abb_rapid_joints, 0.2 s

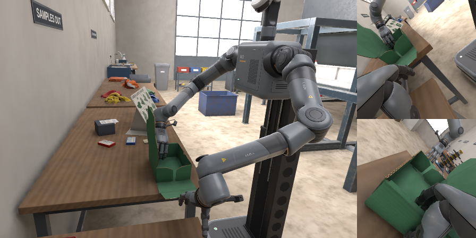R joints 34 43 -61 91 79 -41 -58, 523 -81 32, 18 3 -98, -1 100 3, 48, tips 17 13 123, 26 77 124, 6 77 124, -15 77 121. L joints 14 54 -28 73 101 -67 -98, 469 372 11, 7 -4 -100, -6 100 -4, 96, tips 16 27 116, 31 -119 116, 6 -125 115, -19 -120 113. Torso joints 790. Base. Camera 696 970 563, -23 -93 -30, -97 23 4
T_ROB_R: MoveAbsJ [33.6,43.2,-60.7,90.7,78.7,-40.8,-58.2], vmax, fine, tool0;
T_ROB_R: g_MoveTo 48.0;
T_ROB_R: Set_thumb [17.1,12.6,122.9];
T_ROB_R: Set_index [26.3,76.9,124.4];
T_ROB_R: Set_middle [5.6,77.2,124.2];
T_ROB_R: Set_ring [-15.2,76.5,121.0];
T_ROB_L: MoveAbsJ [13.8,54.1,-28.0,73.4,101.0,-66.6,-97.9], vmax, fine, tool0;
T_ROB_L: g_MoveTo 96.0;
T_ROB_L: Set_thumb [16.3,26.5,115.7];
T_ROB_L: Set_index [30.5,-119.0,115.8];
T_ROB_L: Set_middle [5.6,-125.1,115.0];
T_ROB_L: Set_ring [-19.3,-119.9,113.3];
Set_torso [790.3];
Set_base [0.0,0.0,0.0];

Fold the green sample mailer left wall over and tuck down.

T_ROB_R: MoveAbsJ [37.1,40.5,-61.1,86.3,82.9,-47.7,-55.9], vmax, fine, tool0;
T_ROB_R: g_MoveTo 62.3;
T_ROB_R: Set_thumb [18.1,3.6,121.9];
T_ROB_R: Set_index [27.2,82.8,124.4];
T_ROB_R: Set_middle [5.6,83.1,124.2];
T_ROB_R: Set_ring [-15.9,84.0,120.8];
T_ROB_L: MoveAbsJ [13.8,54.2,-28.2,73.7,100.8,-66.5,-97.6], vmax, fine, tool0;
T_ROB_L: Set_thumb [16.4,26.8,115.5];
T_ROB_L: Set_index [30.8,-119.0,115.7];
T_ROB_L: Set_middle [5.6,-126.1,114.0];
T_ROB_L: Set_ring [-19.6,-120.3,113.3];
Set_base [0.1,0.0,0.0];
